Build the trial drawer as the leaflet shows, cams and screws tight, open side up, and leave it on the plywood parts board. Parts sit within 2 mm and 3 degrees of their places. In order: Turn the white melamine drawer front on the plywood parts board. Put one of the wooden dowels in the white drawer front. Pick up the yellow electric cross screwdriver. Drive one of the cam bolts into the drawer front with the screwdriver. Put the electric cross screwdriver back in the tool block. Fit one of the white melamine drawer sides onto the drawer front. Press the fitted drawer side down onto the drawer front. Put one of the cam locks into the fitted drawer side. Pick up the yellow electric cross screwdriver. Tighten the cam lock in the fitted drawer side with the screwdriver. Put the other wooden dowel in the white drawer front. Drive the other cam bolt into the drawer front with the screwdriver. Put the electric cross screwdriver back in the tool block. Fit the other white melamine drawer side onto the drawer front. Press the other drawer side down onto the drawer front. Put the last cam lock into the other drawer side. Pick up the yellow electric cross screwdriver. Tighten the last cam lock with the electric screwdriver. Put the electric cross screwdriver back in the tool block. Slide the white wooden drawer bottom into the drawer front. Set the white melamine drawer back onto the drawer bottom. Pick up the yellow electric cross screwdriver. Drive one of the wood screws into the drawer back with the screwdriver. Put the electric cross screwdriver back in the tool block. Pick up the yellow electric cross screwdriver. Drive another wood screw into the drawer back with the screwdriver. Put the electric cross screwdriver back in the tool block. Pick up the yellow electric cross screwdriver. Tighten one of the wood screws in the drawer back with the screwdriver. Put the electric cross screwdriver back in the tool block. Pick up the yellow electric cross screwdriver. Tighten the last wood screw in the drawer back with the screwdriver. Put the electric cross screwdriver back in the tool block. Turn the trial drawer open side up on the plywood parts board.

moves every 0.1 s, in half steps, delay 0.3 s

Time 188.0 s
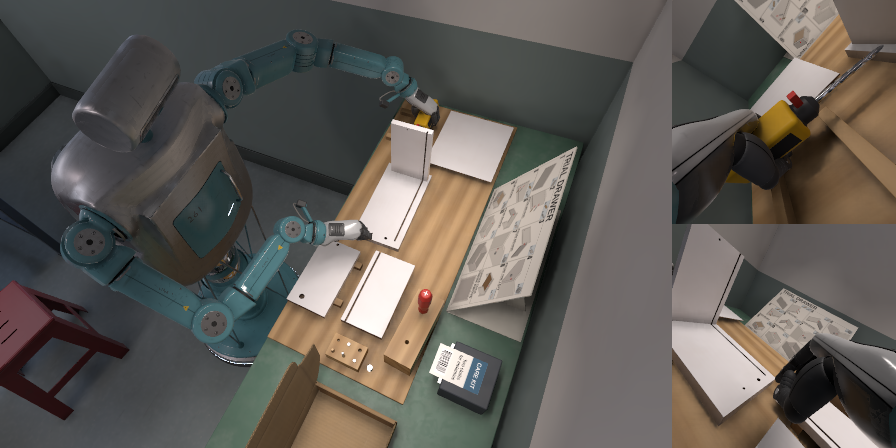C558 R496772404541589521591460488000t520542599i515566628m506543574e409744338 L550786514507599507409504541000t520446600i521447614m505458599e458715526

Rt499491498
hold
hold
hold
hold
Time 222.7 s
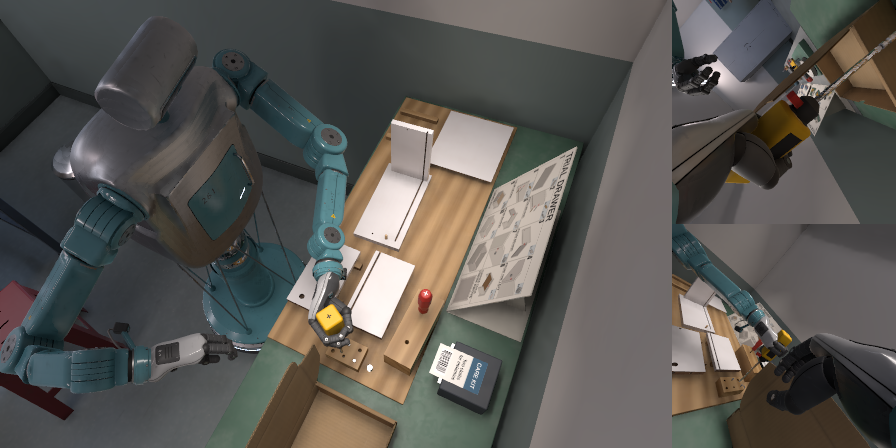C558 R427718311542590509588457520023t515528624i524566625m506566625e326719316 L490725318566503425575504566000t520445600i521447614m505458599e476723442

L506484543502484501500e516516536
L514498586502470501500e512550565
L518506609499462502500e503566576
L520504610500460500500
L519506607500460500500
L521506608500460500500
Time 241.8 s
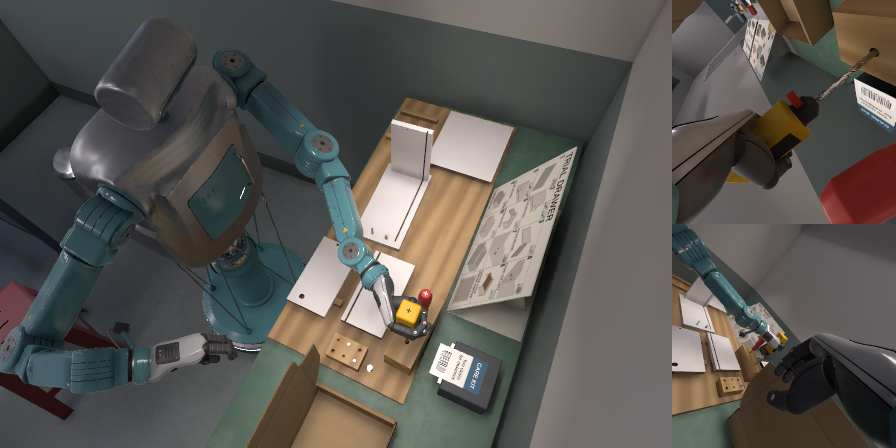C558 R427718311542590509588457520023t515528624i524566625m506566625e326719316 L532735329595502469531505595000t520445600i521448614m505458599e471720434

Le496510499
hold
R496498502500500500500 L498496503
hold
hold
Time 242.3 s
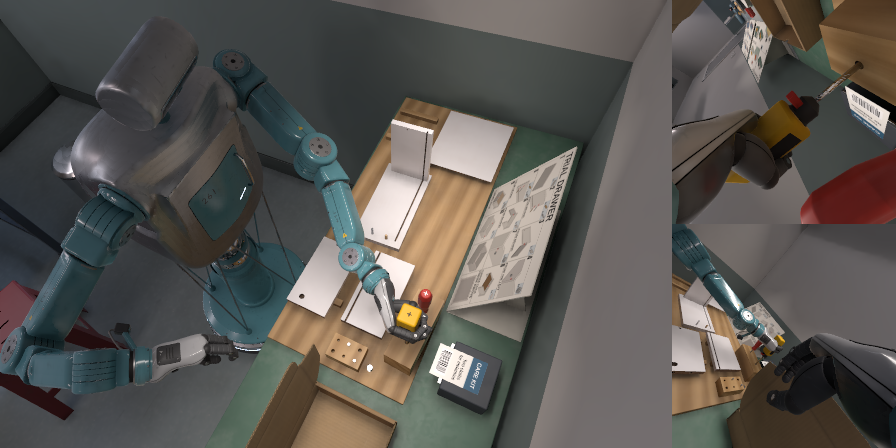C558 R428718311542590509588457520023t515528624i524566625m506566625e326719316 L532739329595503469531505595000t520445600i521448614m505458599e470720433

hold
hold
L501514498
L501530498
R500500500 L498536499
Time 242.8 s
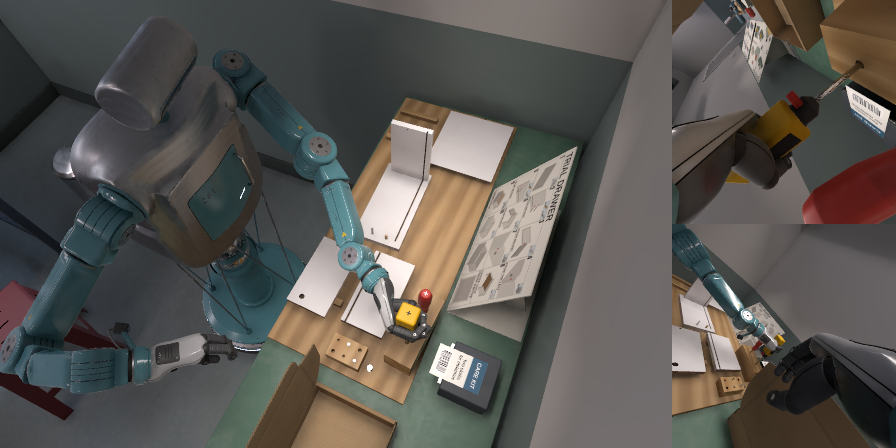C558 R427718311542590509588457520023t515528624i524566625m506566625e326719316 L532739329595502469531505595000t520445600i521448614m505458599e470720433

L500528500
L500520500
L500514500
hold
L500502500
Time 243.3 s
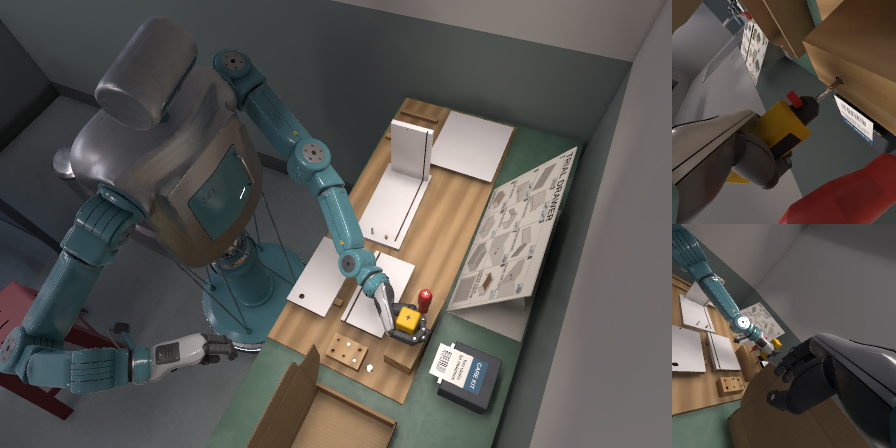C558 R427718311542590509588457520023t515528624i524566625m506566625e326719316 L532746329595502469531505595000t520445600i521448614m505458599e466722430

hold
hold
hold
hold
L501502498
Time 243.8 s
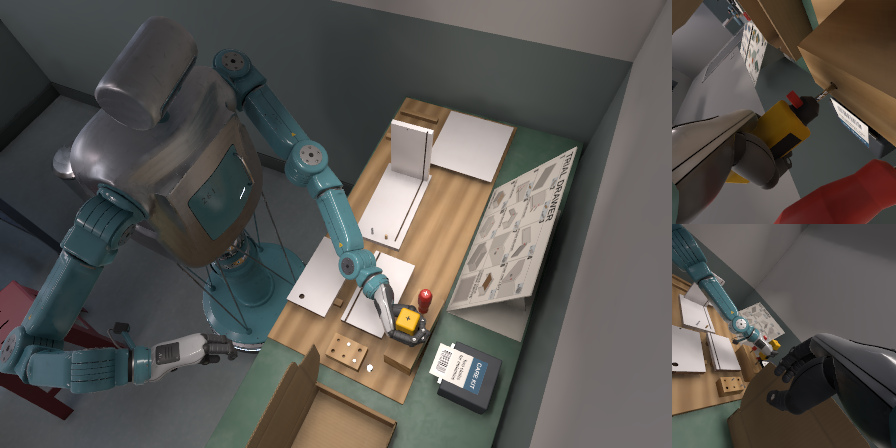C558 R427718311542590509588457520023t515528624i524566625m506566625e326719316 L532747329595502469531506595000t520445600i521448614m505458599e464722429

hold
hold
hold
L500500500500500500500t503482484i499512493m500507492
Lt501493495i500504498m500503497
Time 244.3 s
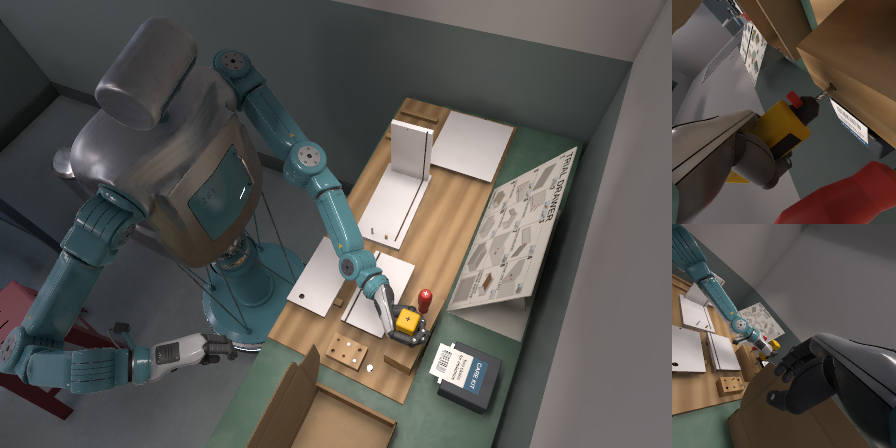C558 R427718311542590509588457520023t515528624i524566625m506566625e326719316 L532748329595502469531505595000t520445600i521448614m505458599e464722428

Lt500501500i500499500m500499500
Lm500499500
Lt499501500i500499500m500498500
Lt499501501i500499500
Lt499513513i500488506m500487511
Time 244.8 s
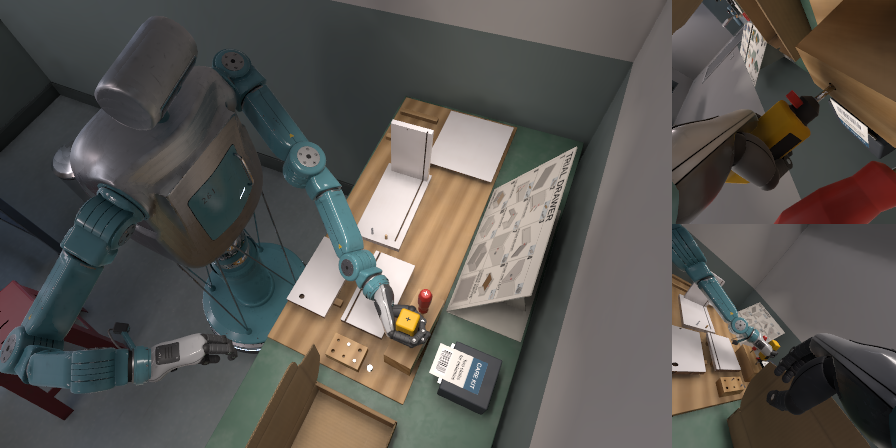C558 R427718311542590509588457520023t515528624i524566625m506566625e326719316 L532748329595502469531505595000t520447600i522446615m505458600e463722428

Lt496532520i500476508m500464522
Lt495547521i500468508m499459523
Lt498537512i499475505m499471513
Lt498519504i499489502m499486504
Lt499504501m500496502
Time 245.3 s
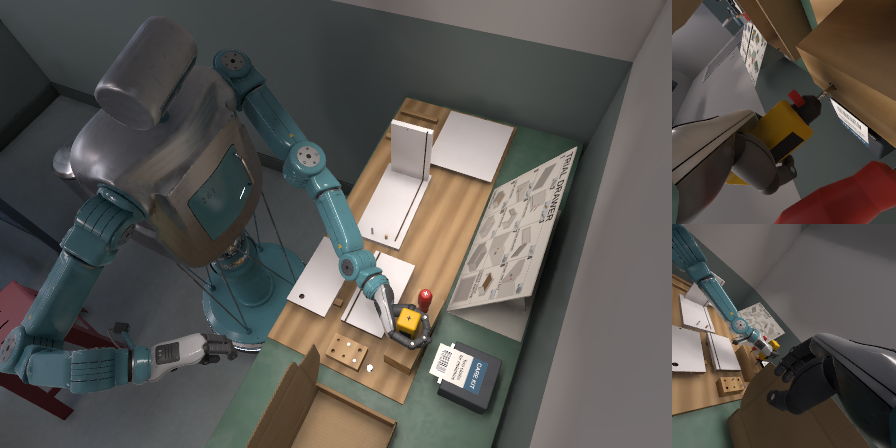C558 R427718311542590509588457520023t515528624i524566625m506566625e326719316 L532748329595502469531505595018t518466616i522429622m505436616e463722428

Li500502500m500497501
Lm500498501
hold
hold
L481500506t500501500
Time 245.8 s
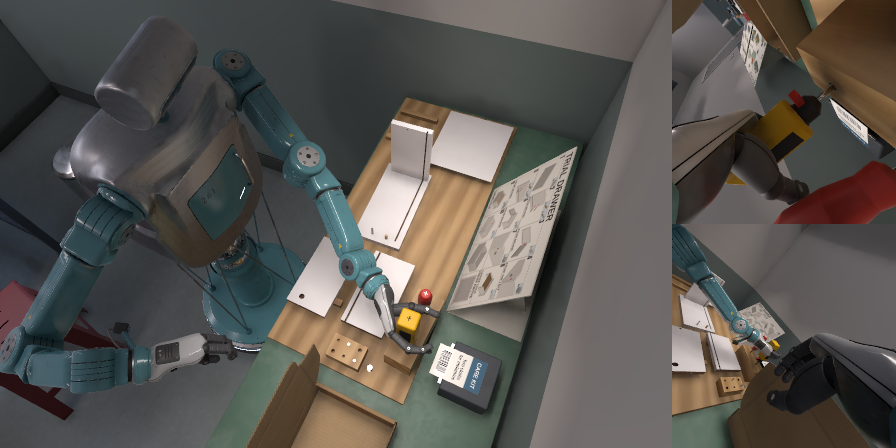C558 R427718311542590509588457520023t515528624i524566625m506566625e326719316 L532748329595502469531505595065t515493625i521412625m504414625e463722428

L462498512e542530555
L453498518e539526552
L451500517
L448498517
L430484526499498502500
L410470539495496507500
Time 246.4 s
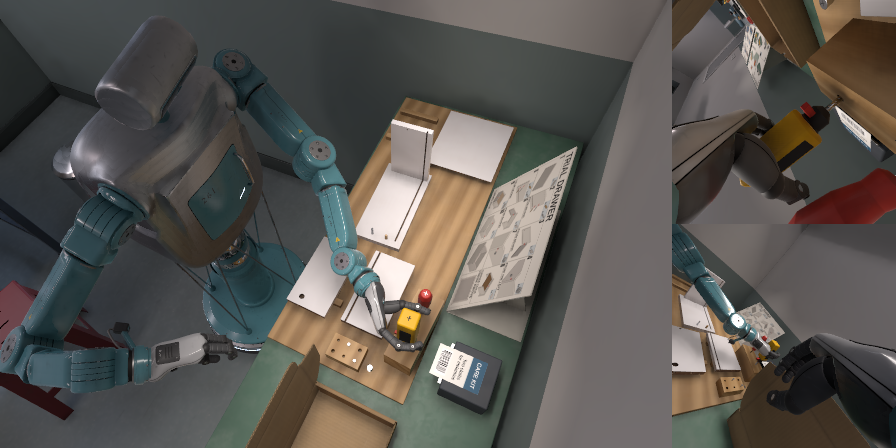C558 R427718311542590509588457520023t515528624i524566625m506566625e326719316 L525747331595502469531505595066t515494625i521413625m504413625e469726436

L430434546490494515500e529504545
L466400547485490524500e534480534
L494382550482486529500e536468528
L508384557480486532500e532468528
L519412580478486534500e531484546
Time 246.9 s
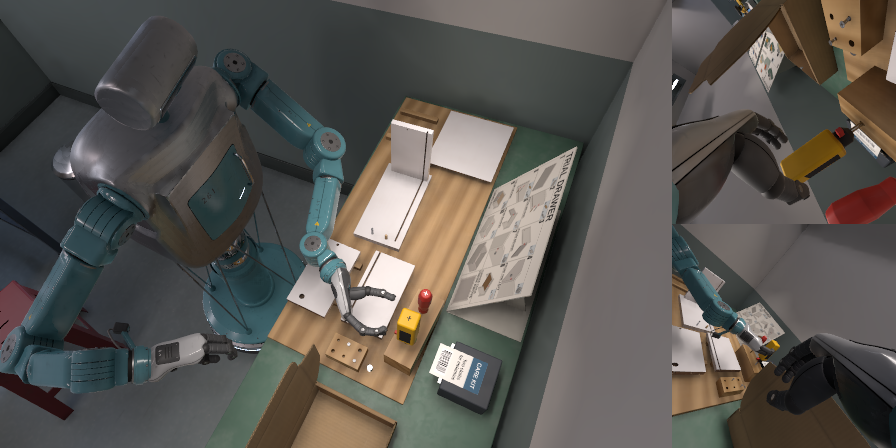C558 R427718311542590510588457520023t515528624i524566625m506566625e326719316 L507741339596507471528510595066t515494625i521413625m504413625e475731448

L527442603477484535500e523510568
L531472618477484535500
L532486624477484533500
L533492626478484534500
L533494626478484534500
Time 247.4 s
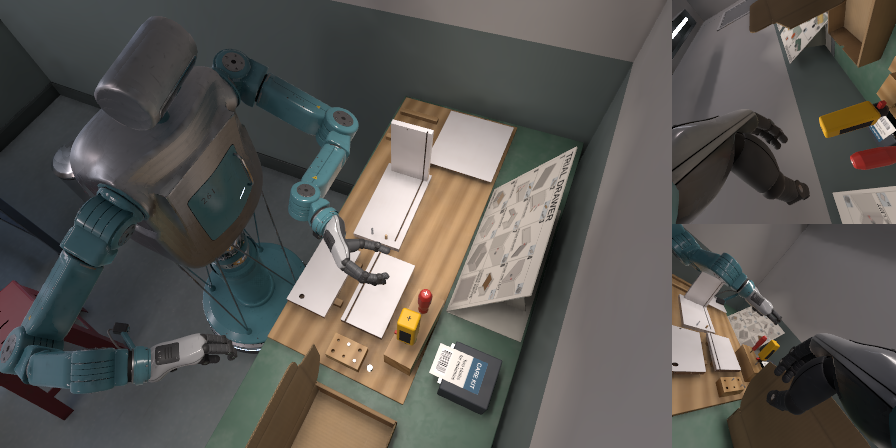C558 R427718311542590510588457520023t515528624i524566625m506566625e326719316 L509717359593531479510533594066t515494625i521413625m504413625e484726460

L533496626478484534500e498504606
L533496626478484534500e494494611
L534494628478484534500e487488614
L535496626478484534500e478478620
L535496626477484535500
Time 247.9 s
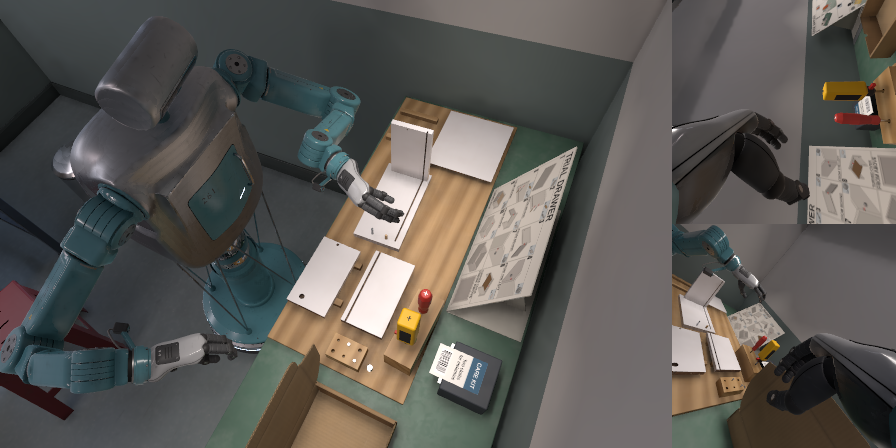C558 R427718311542590510588457520023t515528624i524566625m506566625e326719316 L516716392582555482486549586066t515494625i521413625m504413625e485731487

L534498628478482538500
L531502618475482541500
L530504605473480545500
L524506583475482541500
L517506559480484535500
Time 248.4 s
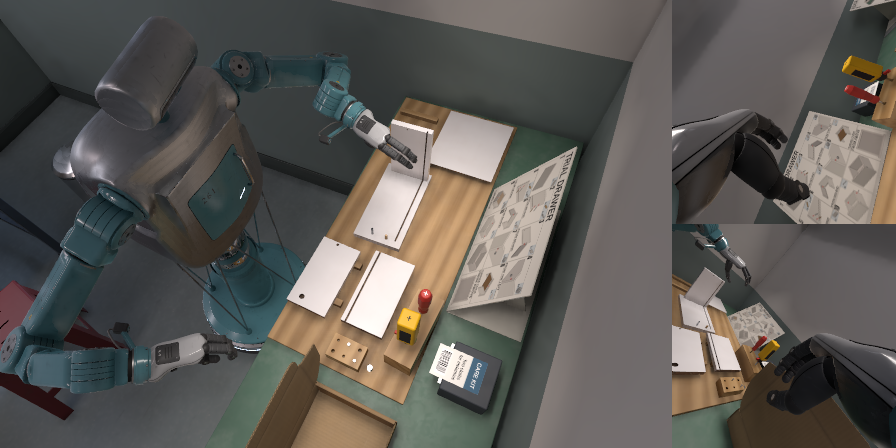C558 R427718311542590510588457520023t515528624i524566625m506566625e326719316 L523716426563575479457556571066t515494625i521413625m504413625e478724520

L510506531487490522500
hold
hold
hold
Rt500499500i500502500
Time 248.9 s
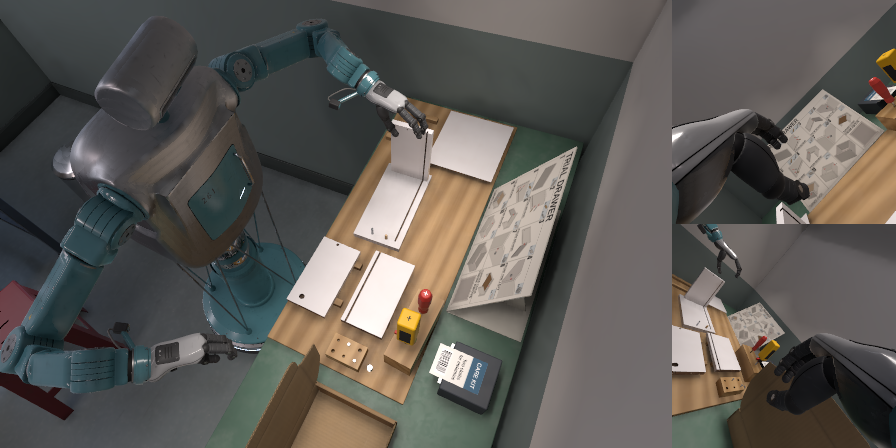C558 R427718311542590510588457520023t515528624i524566625m506566625e326719316 L528718445540587470431550552066t515494625i521413625m504413625e468713538

Rt499486502i501518501m501509501
Rt498464499i500537497m500531499
Rt498448490i498552487m499552491
Rt499452484i497546483m498549487
Rt499467483i497530484m498537484
Rt501483487
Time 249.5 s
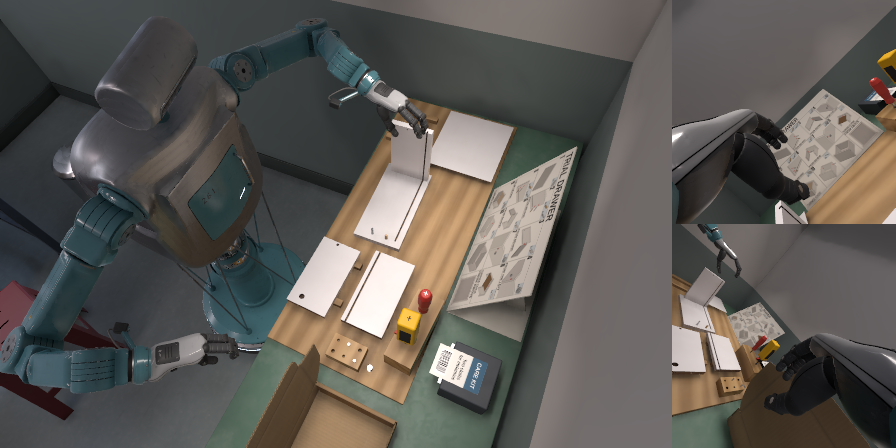C558 R427718311542590509588457520049t514515626i524582626m507575626e326719316 L528718445540587470431550552066t515494625i521413625m504413625e468713538

Rt502493493m499509494
hold
R510510517505500496500t501505505i500496504m500494505
R533534553516498484500t500504505m500494505
R551554580523496477500t500504504i500495504
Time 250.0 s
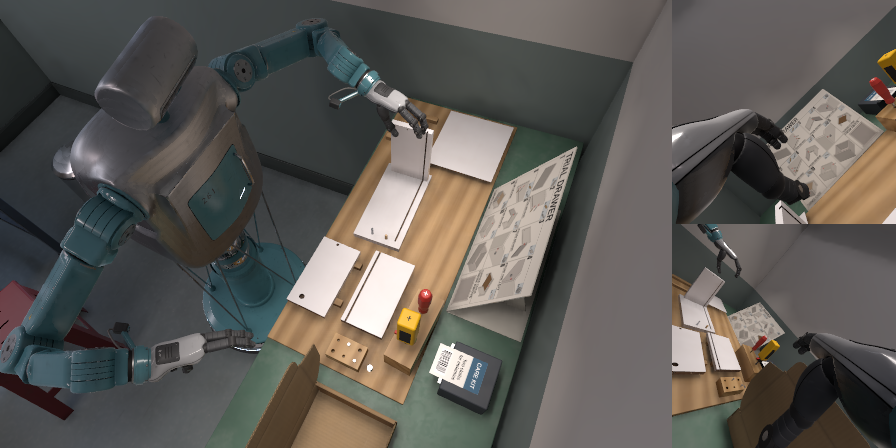C558 R427718311542590509588457520096t514464607i521629607m504630609e326719316 L528718445540587470431550552066t515494625i521413625m504413625e468713538

R558558588529496474500t500504502i500494504m500495503
R564552590533496477500t500504502
R571544590539494486500t500503502i500497503
R576540586541492497500t500502502m500499501
R580538584540494509500t500504502i500497501m500497501
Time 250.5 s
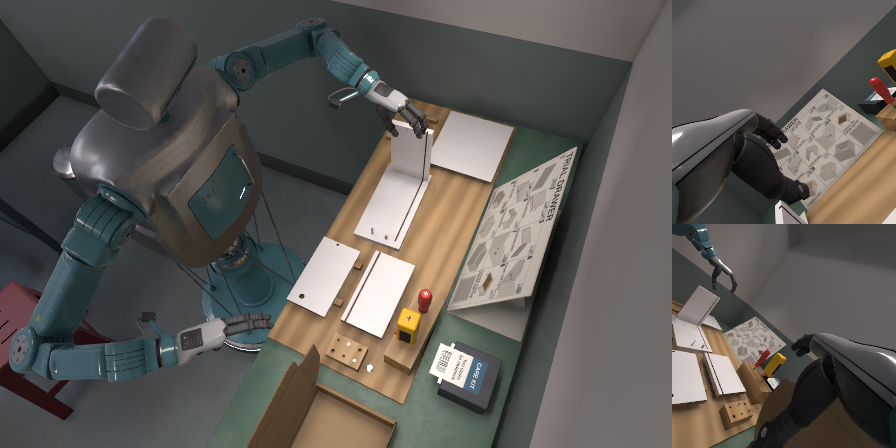C558 R437727326553581524581443514096t515468611i521624612m504624614e326727319 L528718445540587470431550552066t515494625i521413625m504413625e468713538

R573538580529500521500t500499499i501500500m500500501e586520476
R554536568513508529500t500500499m500501500e578534494
R541534559503514534500i500502500e576550515
R538538557498520538500t500501501e590562530
R542544562493522544500
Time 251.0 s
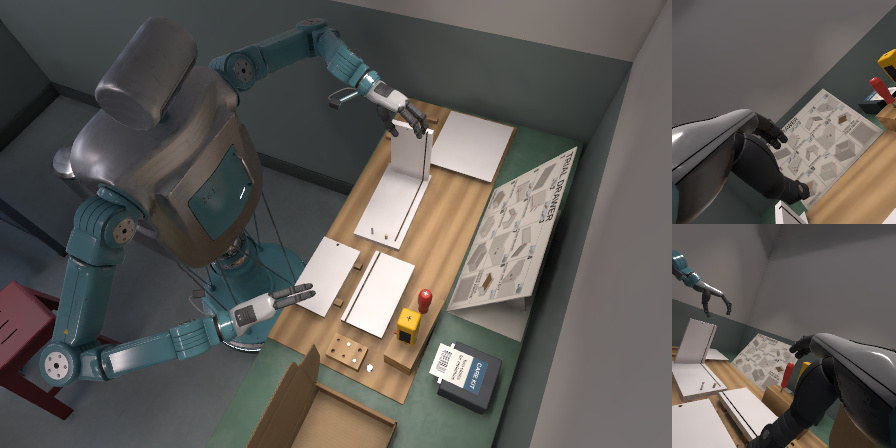C558 R456738349550570551582443498096t515474615i521619615m504620616e343732314 L528718445540587470431550552066t515494625i521413625m504413625e468713538

R546548567491524550500
R546548567490526552500
R538550567482526549500
R529548563473526545500
R515542555463524535500
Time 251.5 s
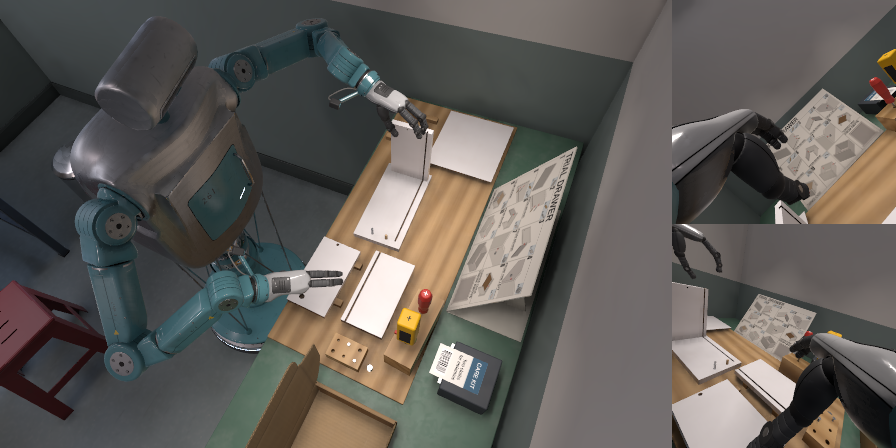C558 R467750366528586543596477483096t515473615i521621615m504622616e370747322 L528718445540587470431550552066t515494625i521413625m504413625e468713537

R502536546453522525500
R493530537451518517500
R492524529456514513500
R493516520469510510500
hold
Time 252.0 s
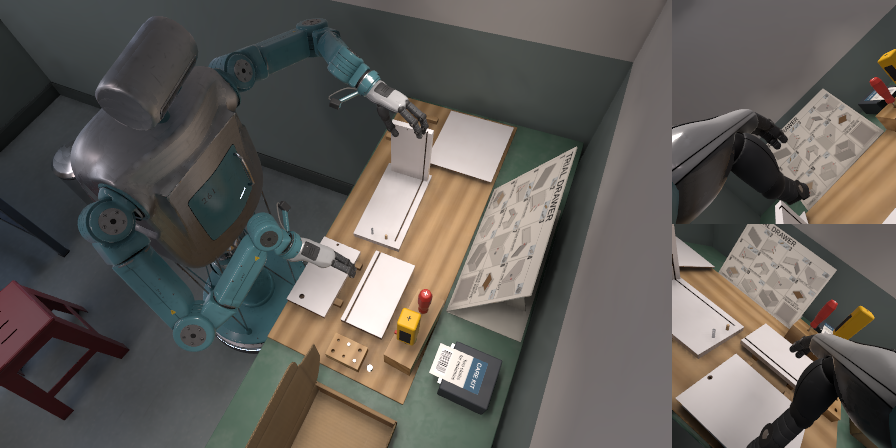C558 R472762380502599514592503462096t515473614i521621615m504622616e401749339 L528718445540587470431550552066t515494625i521413625m504413625e468713537

R499502502496500502500
hold
hold
R493534495500502500500
R487568491
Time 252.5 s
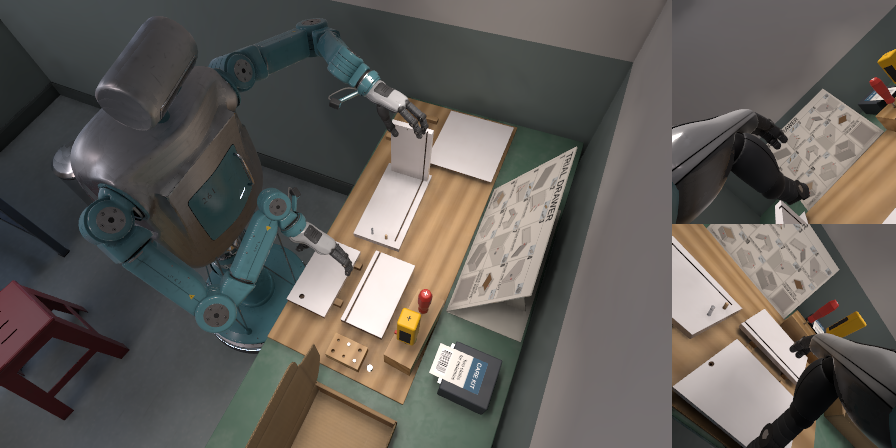C558 R470766384495599490589500454096t515473614i521621615m504622616e410747347 L528718445540587470431550552066t515494625i521413625m504413625e468713538

R489576492500502500500
R495562497e473514493
R498550499
R500536497
R498520499 L500500500
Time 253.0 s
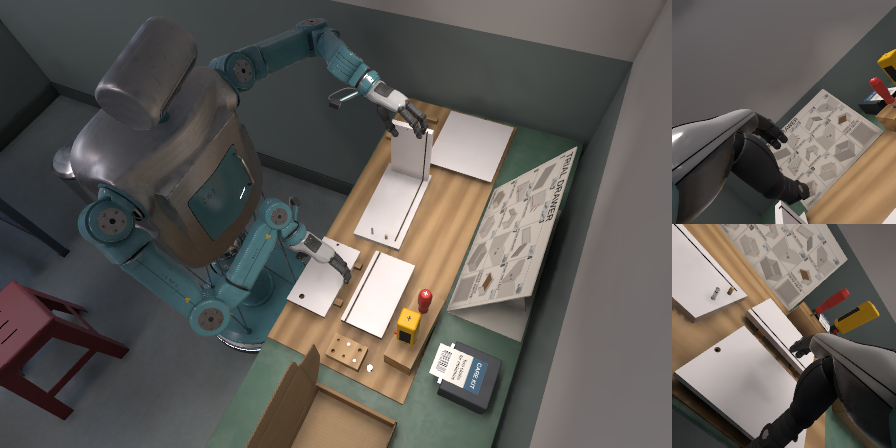C558 R469777383495599490589500453096t515473614i521621615m504622616e404751346 L528718445540587470431550552066t515494625i521413625m504413625e468713538

hold
hold
hold
Rt504499501i501491506m500487507
Rt506509507i501478508m500482506
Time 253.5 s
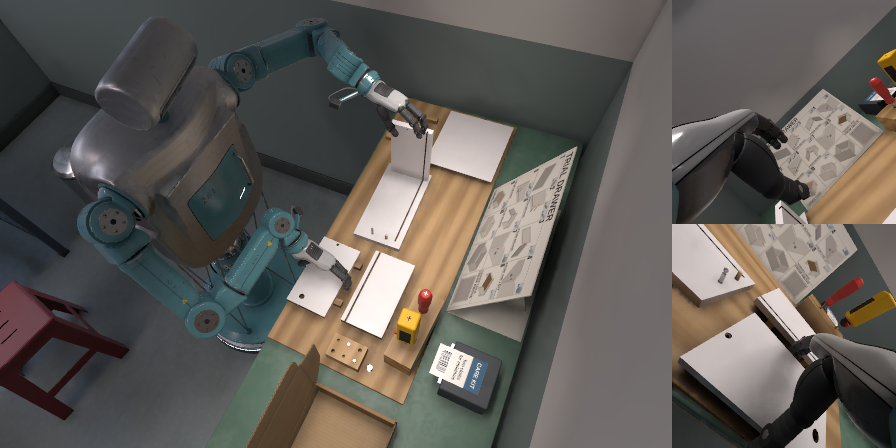C558 R468785382495599490588500453096t515473614i521621615m504622616e401752345 L528718445540587470431550552066t515494625i521413625m504413625e468713538

Rt507519510i501477508m500481506
Rt501523508i500485505m500490504
Rt499531507i499492504m500491504
Rt496535507i499481504m500481503
Rt495540505
Rt494545502m500479501
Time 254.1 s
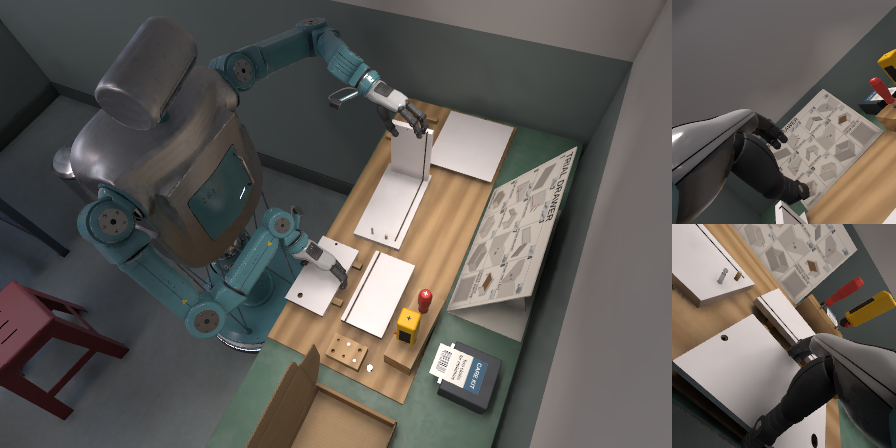C558 R468784382495599490588500453096t520478619i522606622m504606622e401752345 L528718445540587470431550552066t515494625i521413625m504413625e468713538

Rt495549502i500479503
Rt496549501
Rt498545501i500475505m500476502
Rt500543501i500472505m500473502
hold
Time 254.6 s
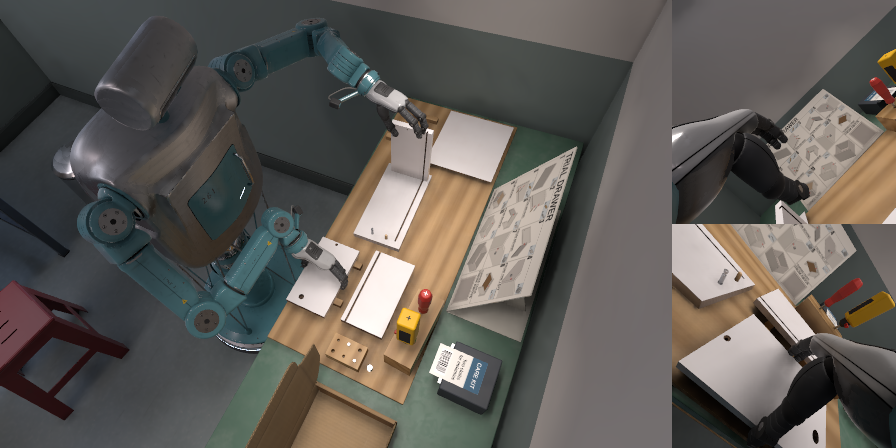C558 R468784383495599490588499453096t516485622i521611621m504610623e401752345 L528718446540587470431550552066t515494625i521413625m504413625e468713538

R501496498
R501478498
R503460500
R502450501
R500456500
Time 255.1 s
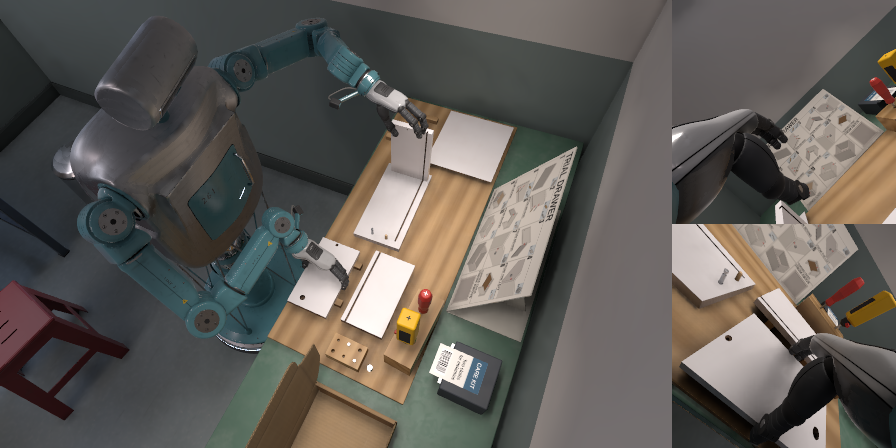C558 R468784382494599491588501453096t515487622i522612620m504613623e401752345 L528718445540587470431550552066t515494625i521413625m504413625e468713538

R500474500
hold
hold
R511472508512500494500
R524446515527500487500e506492495
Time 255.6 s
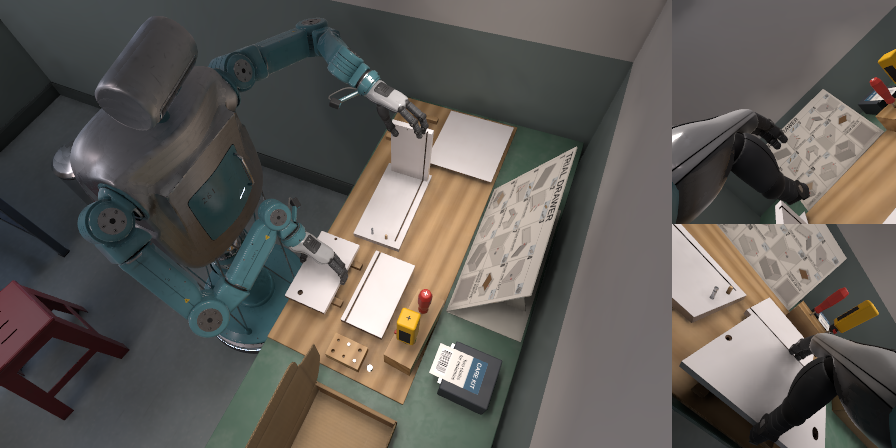C558 R468775382495599490588500453096t516487622i522612620m504612623e404750345 L528718445540587470431550552066t515494625i521413625m504413625e468713538

R532448518534500483500e499498494
R535464520538500481500e488508496
R535474523541500480500e480514500
R537476521542500479500e477516501
R537476521542500479500
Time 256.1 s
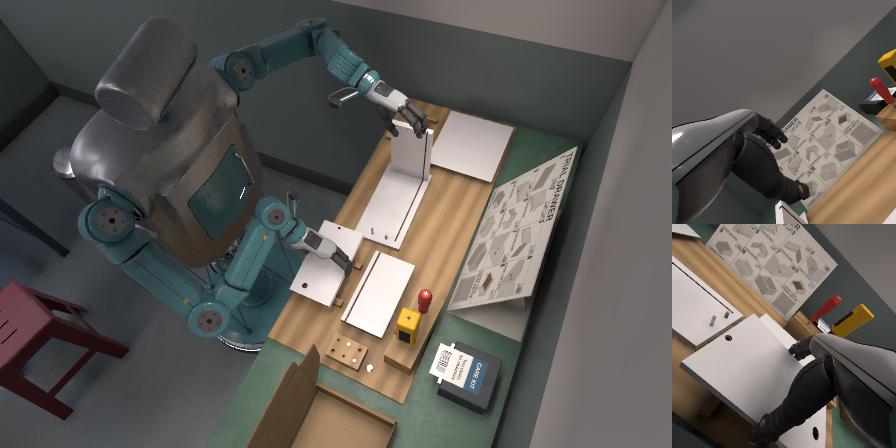C558 R473767385503600506589500453096t516487622i522612620m504612623e405750345 L528718445540587470431550552066t515494625i521413625m504413625e468713538

R535476523542500479500
R537476524542500479500
R537476524542498479500
R537478521542500479500e485506497
R535478523542500479500e489502492
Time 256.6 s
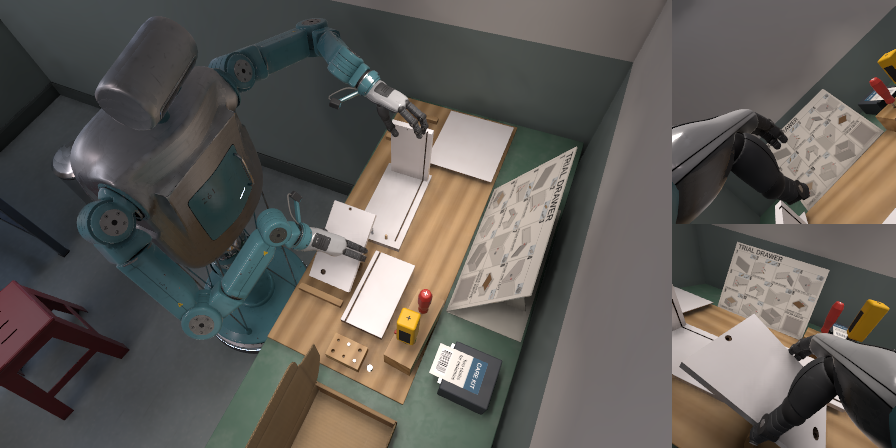C558 R483760393520588543589502454096t515487622i522612620m504612623e400754346 L528718445540587470431550552066t515494625i521413625m504413625e468713538

R537480524541500480500e489508505
R539480525541500480500e493508510
R537480527542500479500e498504506
R537480527542498479500e501506513
R537484527542498479500e504508525
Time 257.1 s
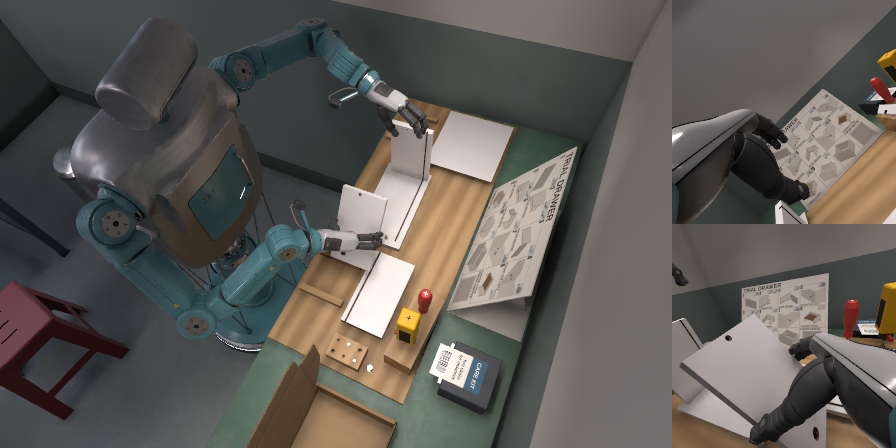C558 R494753400534560573590503456096t515487622i522612620m504612623e396756347 L528718445540587470431550552066t515494625i521413625m504413625e468713538

R536490526540500479500e507506527
R527510521530500485500
R518528513519500491500
R509522504509502494500
hold
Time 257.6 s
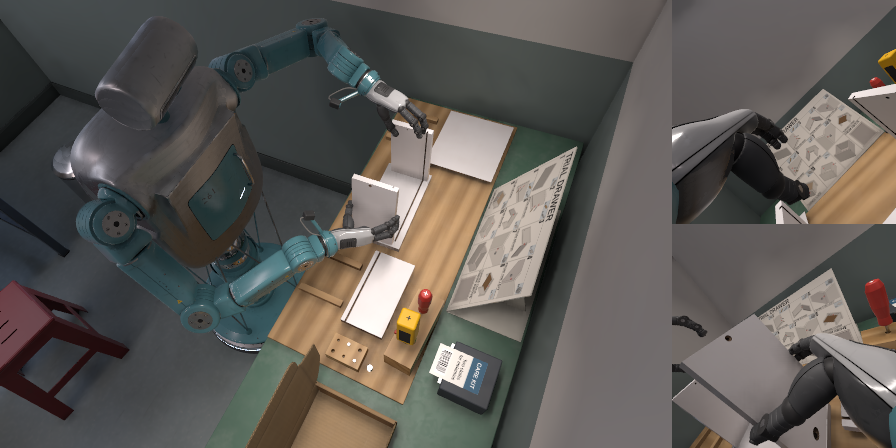C558 R504747408541521589591502458096t515487622i522612620m503612623e397757351 L528718445540587470431550552066t515494625i521413625m504413625e468713538

R499500502
hold
hold
R500504503502500501500
R499508504503498500500
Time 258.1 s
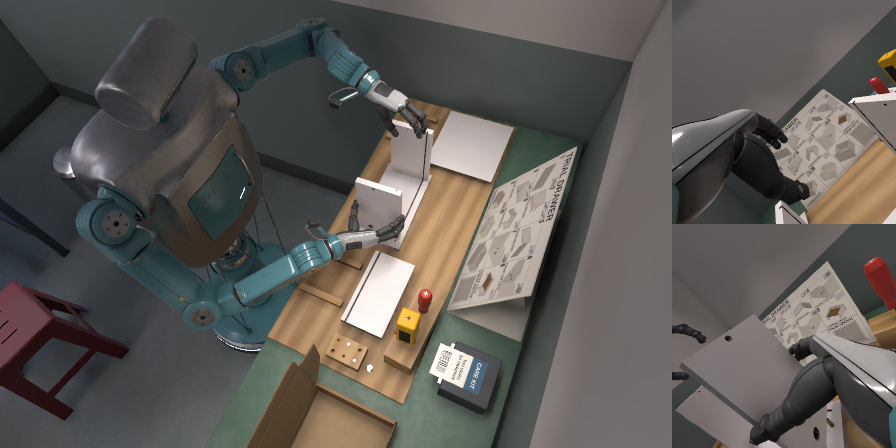C558 R507751410542511590591502458096t515487622i522612620m503613623e398758353 L528718445540587470431550552066t515494625i521413625m504413625e468713538

R499508504
R500506500
R499508502
R500508500
R500510500
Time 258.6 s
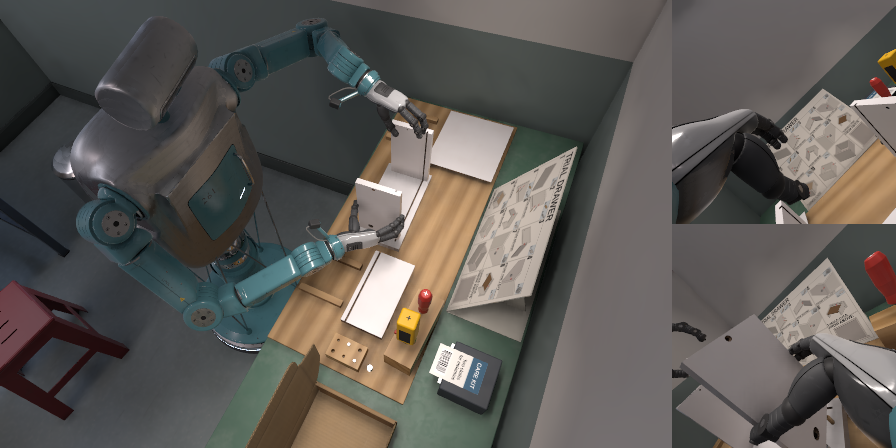C558 R507752411541510591591502458096t515487622i522612620m503613623e398757352 L528718445540587470431550552066t515494625i521413625m504413625e468713538

R500510500
R500512500
R500510500
R500506500
hold
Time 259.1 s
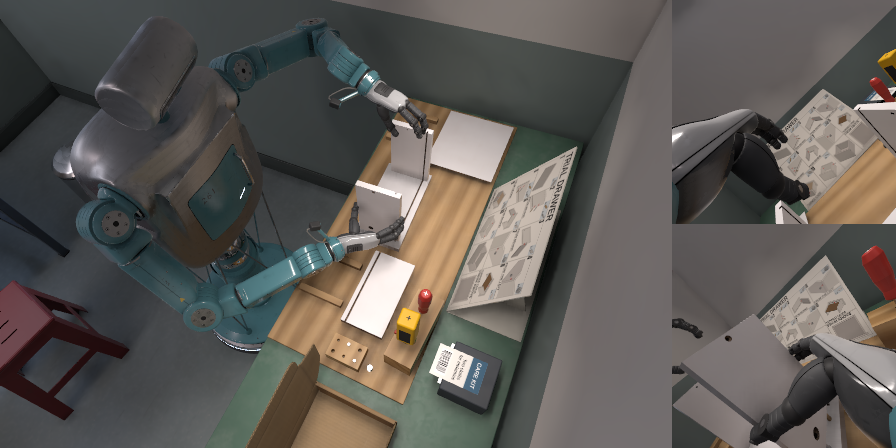C558 R507755411541510591591502458096t515487622i522612620m503613623e398757352 L528718445540587470431550552066t515494625i521413625m504413625e468713538

hold
hold
R500508500
R500514500
R500516500
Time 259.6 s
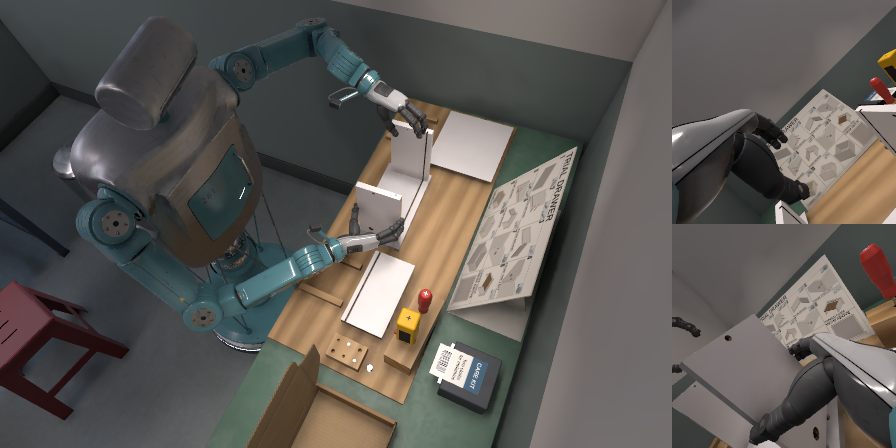C558 R507756411541510590591502458096t516487622i522612620m504612623e398757352 L528718445540587470431550552066t515494625i521413625m504413625e468713538

R500520500
R500522500
R500522500
hold
R502518501
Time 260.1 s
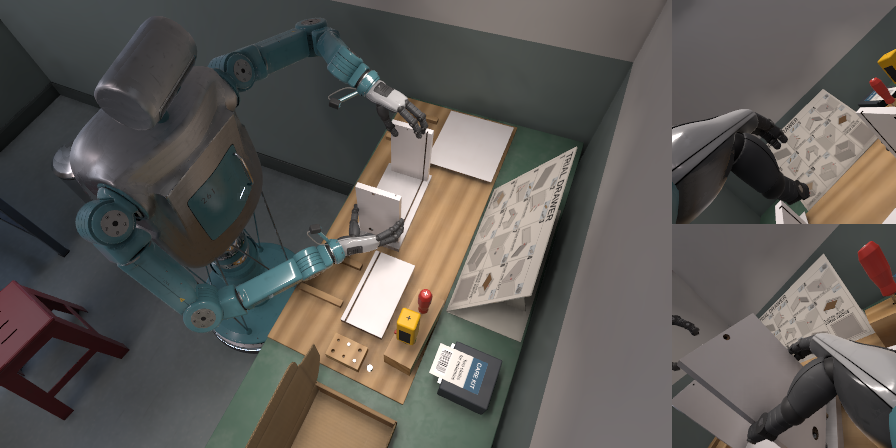C558 R507757411542509590591501458096t518487622i523612620m505612623e398757351 L528718445540587470431550552066t515494625i521413625m504413625e468713538

hold
R500518500
Rt496533503i498479505m498480503
R502510501t498511502i499493502m499493501
R500502500t500499500i500501500m500501500
R499500502t500499500i500501499m500501499
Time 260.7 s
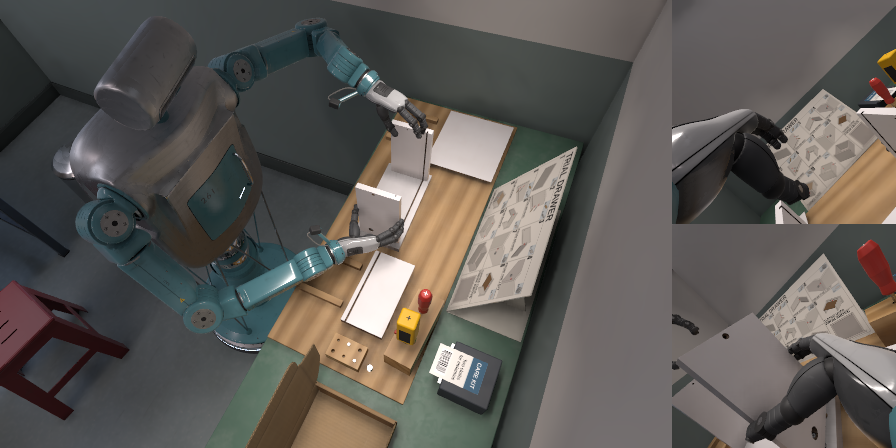C558 R507758411542509591591501458096t520487622i524612620m506612623e398756350 L527718445540587470431550552066t515494625i521413625m504413625e468713538

Rt500498500i500501499m500501499
Rt500499500i500502498m500502498
R500500500t500496499i499506496m499505496
Rt498489493i498514489m498511491
Rt499485489i497514489m498513489
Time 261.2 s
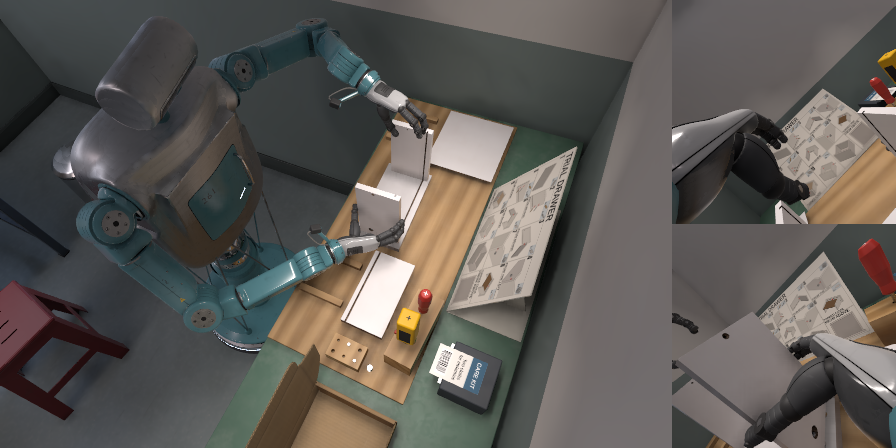C558 R507758411541510591591502458096t519483621i524615618m506615621e398757351 L528718445540587470431550552066t515494625i521413625m504413625e468713538

Rt499489492i498509492m499507494
Rt495496496i499503498m500501499
Rt497501500i500499502m500496503
Ri500497503
Ri500495504m500498502
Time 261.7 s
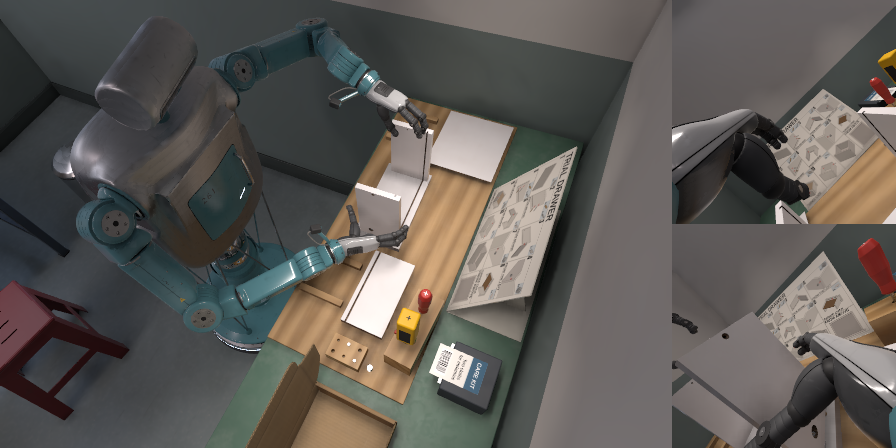C558 R507758411541510591591502458096t518469612i522629607m504627611e398757351 L528718445540587470431550552066t515494625i521413625m504413625e468713538

R500490500495500504500i500495504
R496448495477498511500e504498501
R494412488460498518500e525482489
R496406485452502522500e550462482
R497418490451502524500
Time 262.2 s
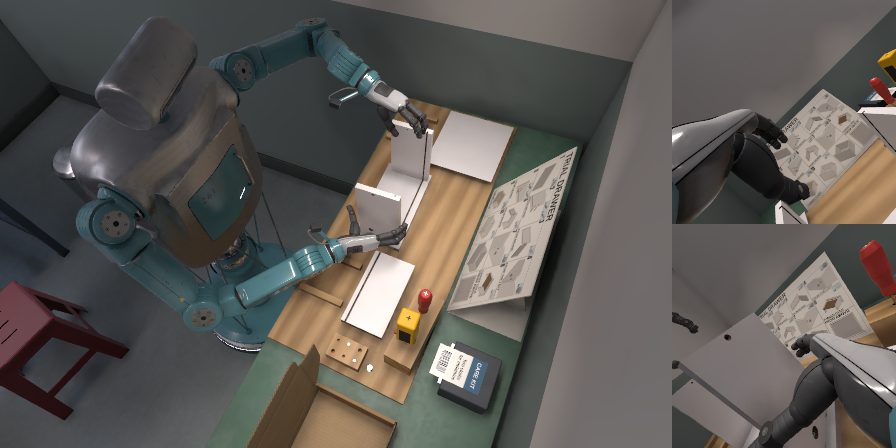C558 R507756411540514590591503459096t515470613i522624612m504624614e398757352 L528718445540587470431550552066t515494625i521413625m504413625e468713538

R500430497448500524500
R502440501448498524500
R502446504449496520500
R505454506448490514500
R511462505447484509500
